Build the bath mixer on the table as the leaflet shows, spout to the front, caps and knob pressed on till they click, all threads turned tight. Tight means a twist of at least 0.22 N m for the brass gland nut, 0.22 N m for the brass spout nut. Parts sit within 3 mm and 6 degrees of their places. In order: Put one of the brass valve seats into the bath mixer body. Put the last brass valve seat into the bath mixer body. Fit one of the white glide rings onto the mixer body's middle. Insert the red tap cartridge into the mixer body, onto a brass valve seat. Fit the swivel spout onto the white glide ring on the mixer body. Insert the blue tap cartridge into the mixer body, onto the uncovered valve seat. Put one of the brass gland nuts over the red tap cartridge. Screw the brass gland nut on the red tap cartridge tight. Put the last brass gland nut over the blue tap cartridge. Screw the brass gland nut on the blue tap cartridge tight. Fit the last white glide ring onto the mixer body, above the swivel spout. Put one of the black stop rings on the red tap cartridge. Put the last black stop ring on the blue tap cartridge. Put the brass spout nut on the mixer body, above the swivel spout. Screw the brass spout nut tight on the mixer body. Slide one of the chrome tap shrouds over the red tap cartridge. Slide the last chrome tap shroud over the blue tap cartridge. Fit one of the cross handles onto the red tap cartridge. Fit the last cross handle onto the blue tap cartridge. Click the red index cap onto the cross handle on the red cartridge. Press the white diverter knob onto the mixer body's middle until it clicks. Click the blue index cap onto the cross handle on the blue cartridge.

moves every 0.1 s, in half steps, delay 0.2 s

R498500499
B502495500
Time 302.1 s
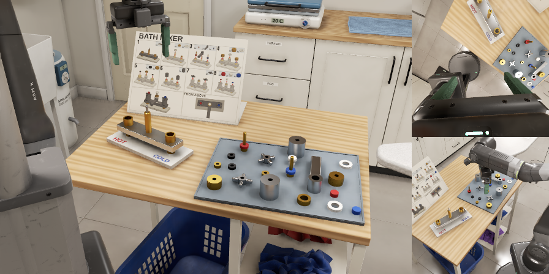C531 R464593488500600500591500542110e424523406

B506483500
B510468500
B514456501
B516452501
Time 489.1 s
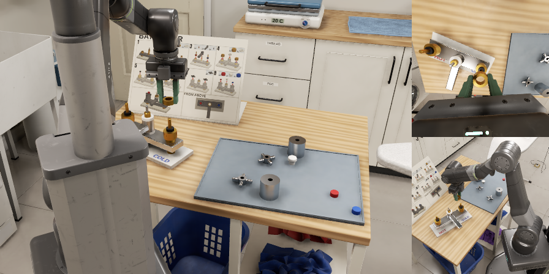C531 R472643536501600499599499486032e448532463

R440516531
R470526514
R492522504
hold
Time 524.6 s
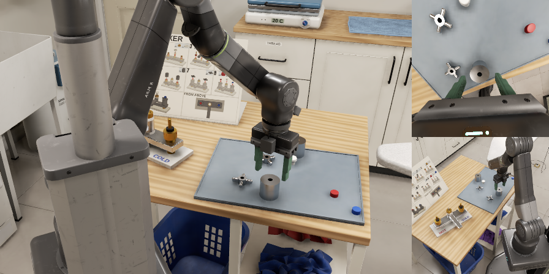C531 R545669479500600500581500441067e488540455

hold
R497512500
R497526500
R497538500
R497542500
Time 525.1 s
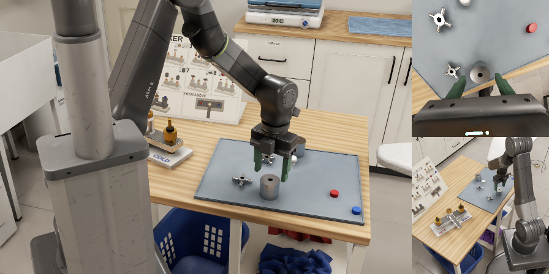C531 R545671479500600500581500441067e489541455

R497538500
R500526500
R498512499
hold
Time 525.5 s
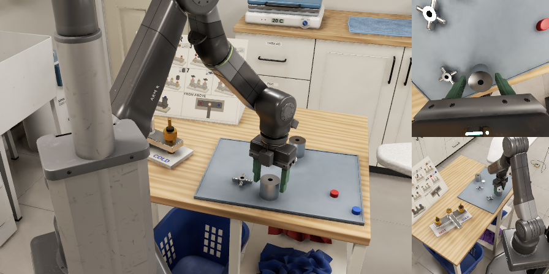C531 R544679479500600500581500441067e493545459

hold
hold
R500498500500500500473
hold
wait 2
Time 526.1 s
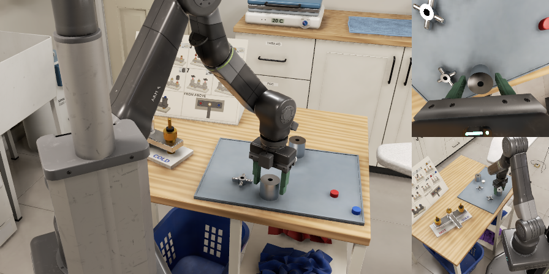C531 R545680479500600500581500441067e494546460

hold
hold
R497496500
R493482502
R488464508
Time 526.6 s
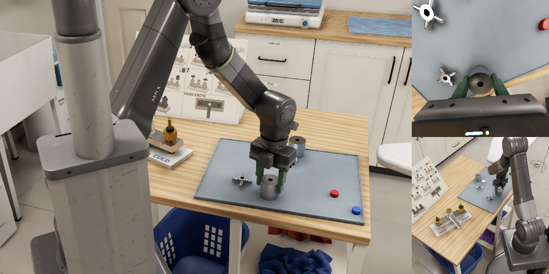C531 R545680479500600500581500441050e494546460

R468450523
R445446538
R429448550
R423452555
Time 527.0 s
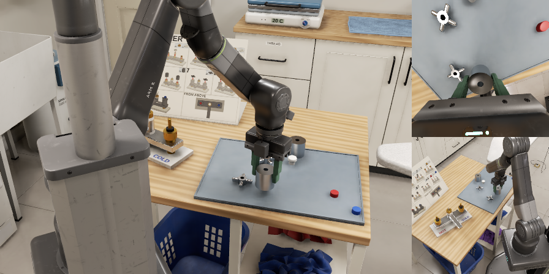C531 R540672483500600500580500441050e489542458

R421456557
R420460558
R417462558
R417464558
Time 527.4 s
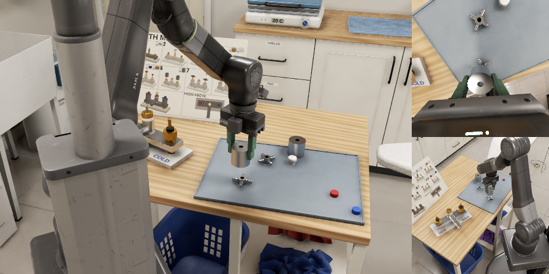C531 R523662495500600500580500441050e475535458

R417466558
R419466560
R419468560
R416470560
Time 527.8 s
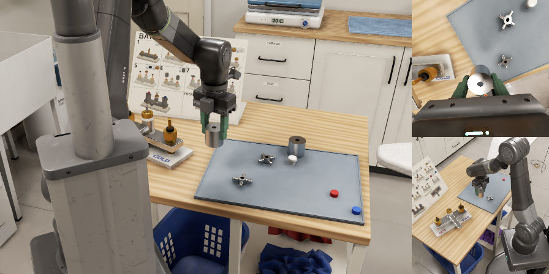C531 R506654508500600500580500441050e463532457

R416472560
R416472560
R416474560
R414476559
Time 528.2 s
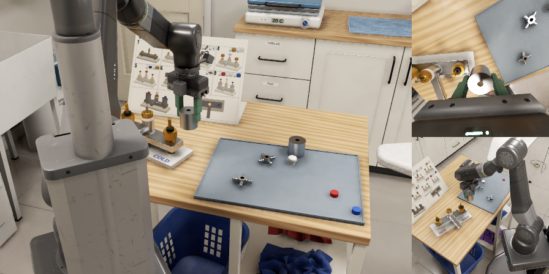C531 R488648521500600500580500441050e454531458

R414478559
R415480562
R415484562
R413486560
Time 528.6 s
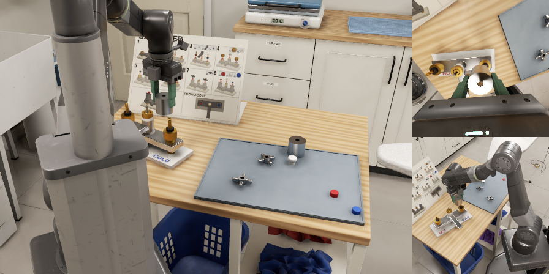C531 R469643535500600500580500441050e447532461

R413490560
R416494560
R424506554
R434516544
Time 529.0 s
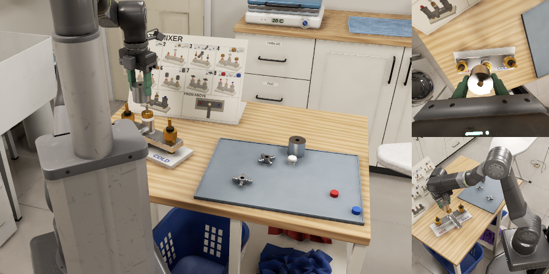C531 R450641548500600500580500441050e439535468

R458524528
R482528509
R497518500
R500504497500500500500
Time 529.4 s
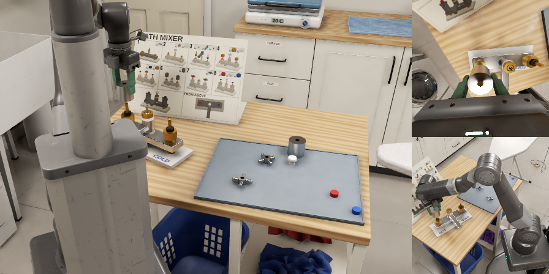C531 R438645557500600500581500441050e433540476

hold
R500498497
hold
hold
R501498496
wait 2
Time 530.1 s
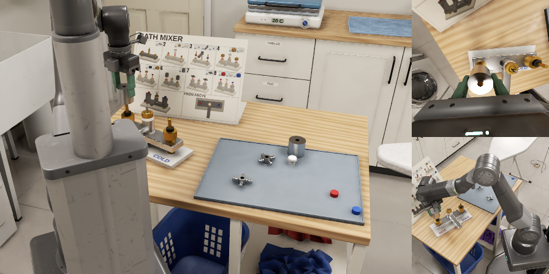C531 R438647557500600500581500441050e433541478

hold
R501510498
R501524498
R501536498
R500540497
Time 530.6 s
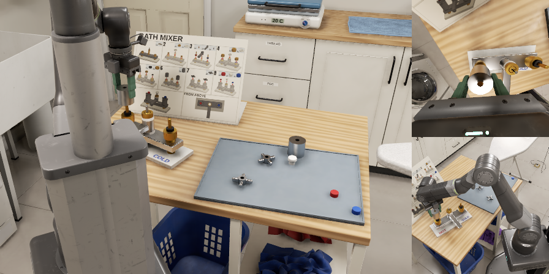C531 R439649557500600500581500441050e433541478

R500536497
R500526497
R500518497
R500516497
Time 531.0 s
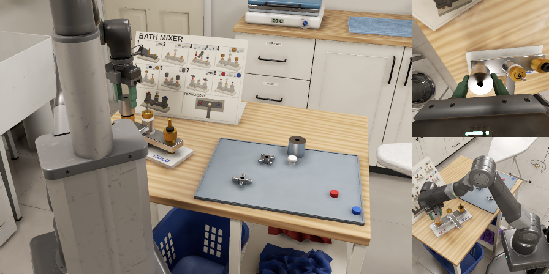C531 R439657557500600500581500441050e433544482

R500518497
R500516497
R500508497
hold
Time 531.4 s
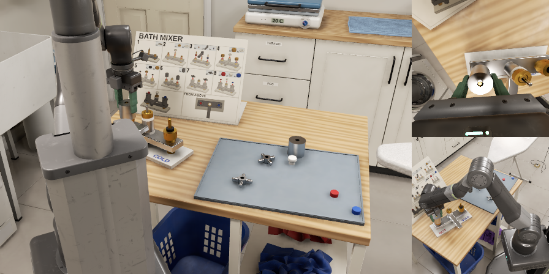C531 R439661557500600500581500441050e432545484

hold
R498510499
R498522499
R500526497
R500520497
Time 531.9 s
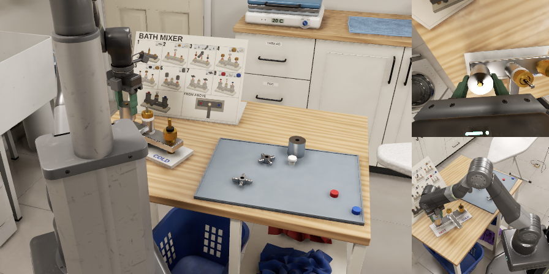C531 R439663557500600500581500441050e432546485

R501510498
hold
hold
R500498497
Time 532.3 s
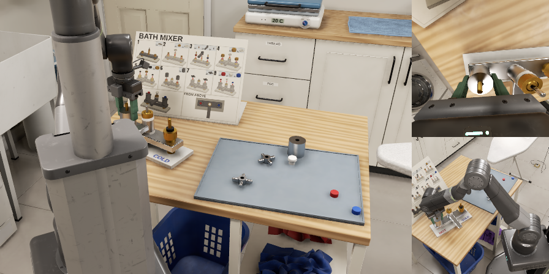C531 R439668557500600500581500441050e432548487

hold
hold
hold
R498498499500500500517
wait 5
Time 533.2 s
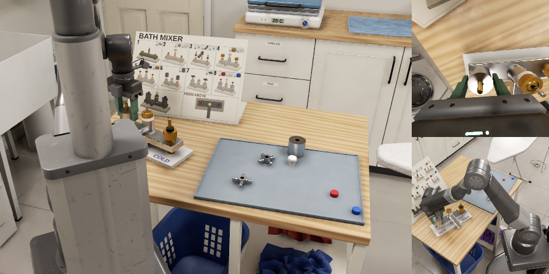C531 R439668557500600500581500441065e432548487

R500490497
R501466498
R501442498
R503426497
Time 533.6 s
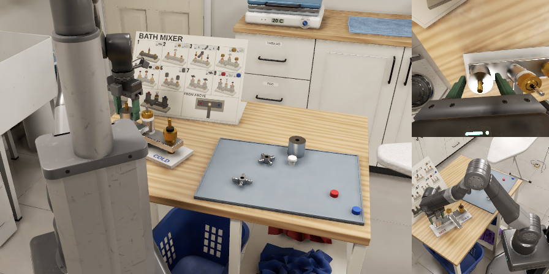C531 R439666557500600500581500441067e432548487

R514426493
R542438488
R571456484
R592472478
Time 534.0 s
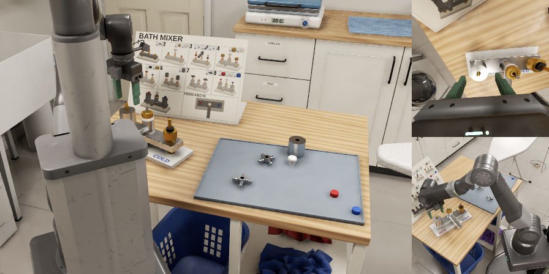C531 R441651556500600500581500441067e433542480

R601484475
R604490475
R604496475
R604502475
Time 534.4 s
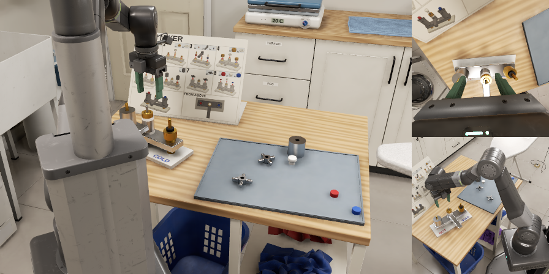C531 R461646552500600500581500441067e442539475

R606504476
R606504476
R604506475
R604508475
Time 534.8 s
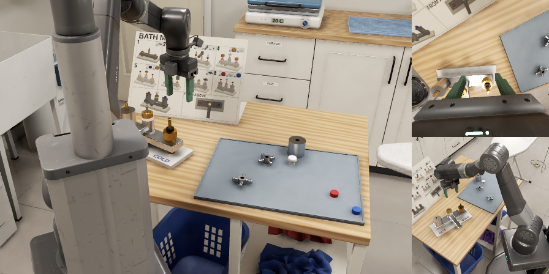C531 R485646547499600500581500441067e452539475

R604510475
R603512477
R603512477
R603514477
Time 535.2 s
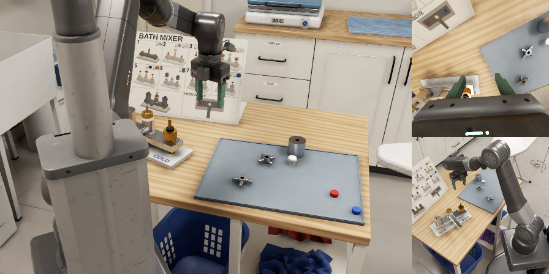C531 R508649542499600500581500441067e463542476

R603516477
R603518477
R603518477
R602520478
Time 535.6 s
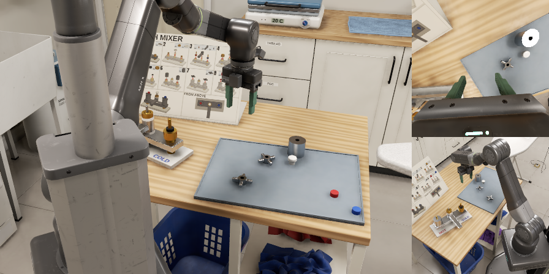C531 R531652538499600500581500441067e475547478

R602524478
R600526477
R596530479
R589536481
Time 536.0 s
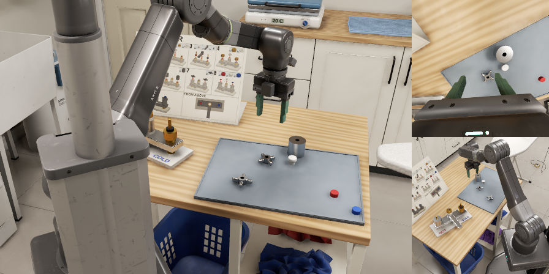C531 R554657533499600500581500441067e489555480

R570540485
R539538491
R514528496
R501512498
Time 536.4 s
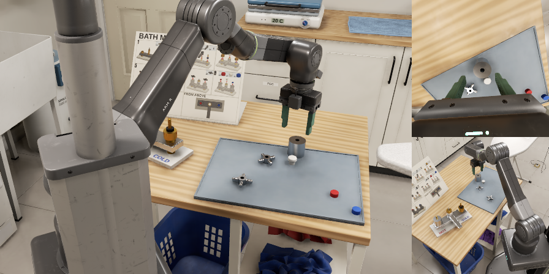C531 R571666530499600500581500441067e501567481

R498502499
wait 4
R497498500
hold
hold
hold
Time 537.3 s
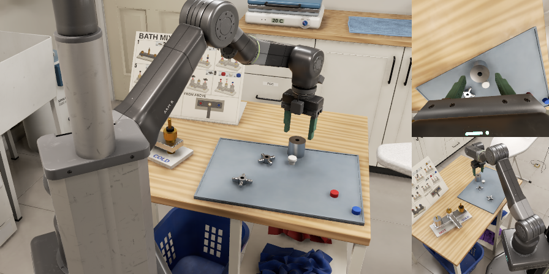C531 R572669530500600500581500441067e503569482

R498512499
R497526500
R497540500
R498544499
R498538499
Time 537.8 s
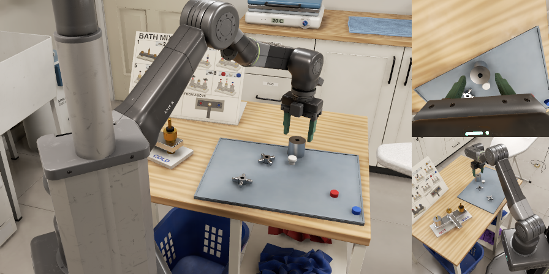C531 R572672530500600500581500441067e504570483

R498526499
R498510499
hold
hold
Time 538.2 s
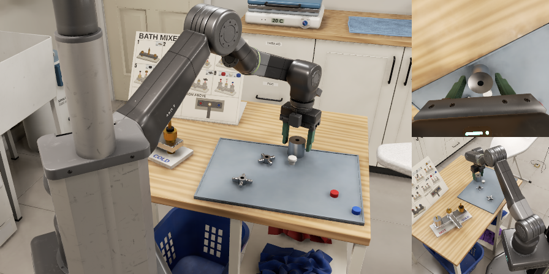C531 R572680530500600500581500441067e505574485

R498498499500500500473
hold
hold
hold
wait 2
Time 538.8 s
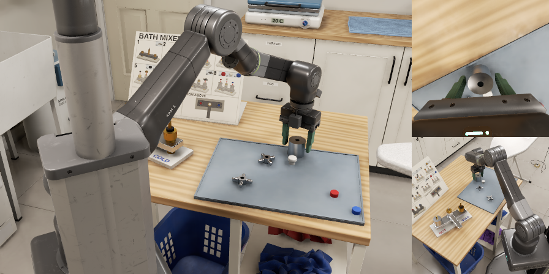C531 R572680530500600500581500441061e506574485

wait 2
R496486499
R491464498
R473444498
R443434497
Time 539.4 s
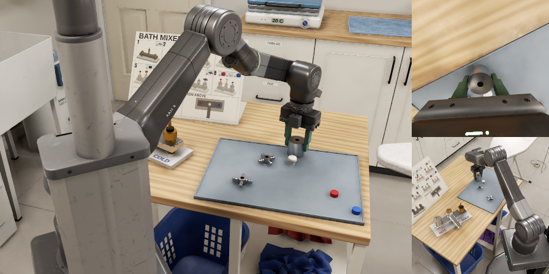C531 R572679530500600500581500441050e505574485

R419436497
R408444498
R405452499
R402454499
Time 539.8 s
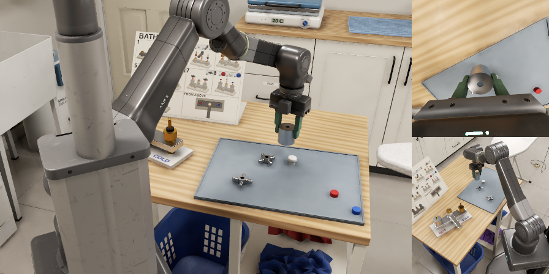C531 R561667530500600500581500441050e496562481

R400456498
R399460499
R398462498
R398464498
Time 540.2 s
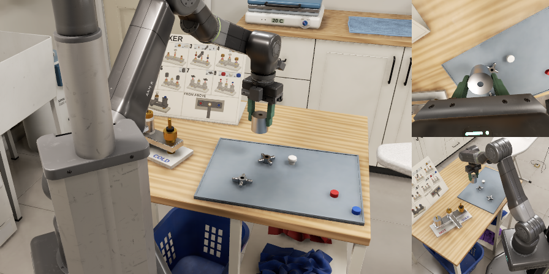C531 R540657530500600500581500441050e482549476

R398466498
R396468499
R396468499
R396470499
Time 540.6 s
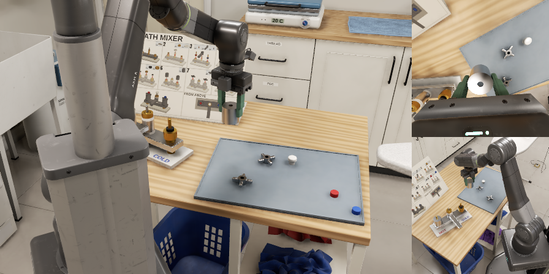C531 R517649530500600500580500441050e468540470

R396474499
R395480501
R401488500
R410500498
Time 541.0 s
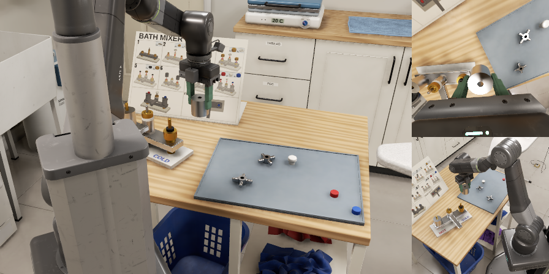C531 R495643530500600500580500441050e456533463

R433512499
R464524499
R490524499
R500512497
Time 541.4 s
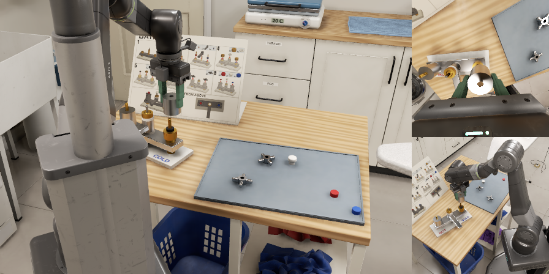C531 R476643530500600500580500441050e448531460

hold
hold
R498498499
R498506499
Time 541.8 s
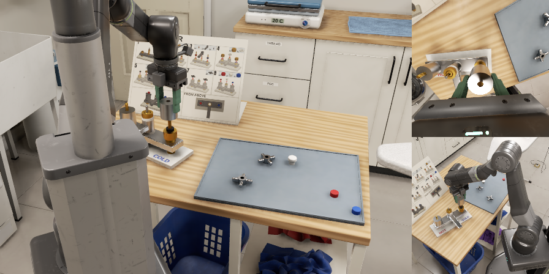C531 R475647530500600500581500441050e448532462

R500518500
R501530498501500498500
R500540497
R497540497
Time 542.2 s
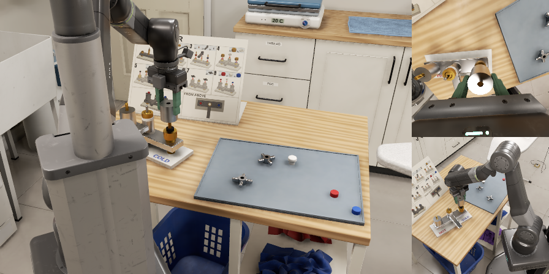C531 R475650530500600500581500441050e448532463

R498530499
R500520497
R500518497
R500518497
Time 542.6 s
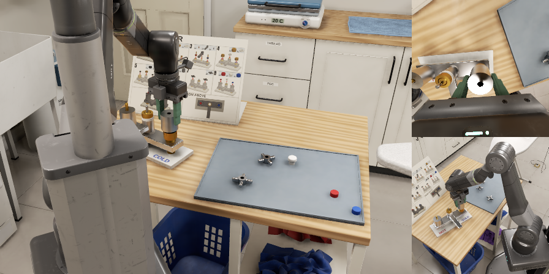C531 R475658530500600500581500441050e449535468

R498518499
R498512499
hold
hold
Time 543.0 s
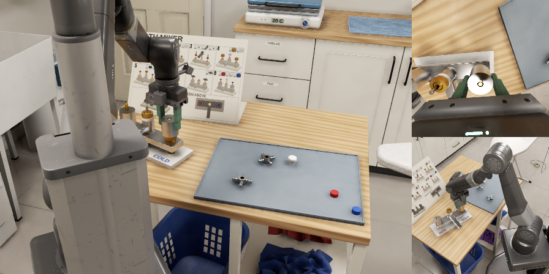C531 R475662530500600500581500441050e449537471

R498498496
hold
R500504497
R498516499
R498524499
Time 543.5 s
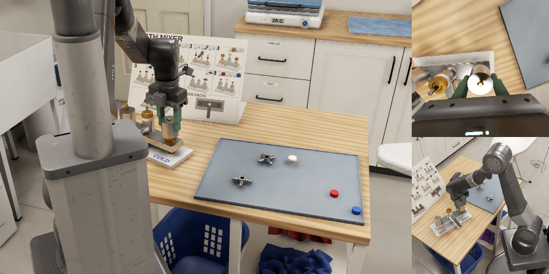C531 R475662530500600500581500441050e449537471

R498524499
R500514497
R500506497
R500500497
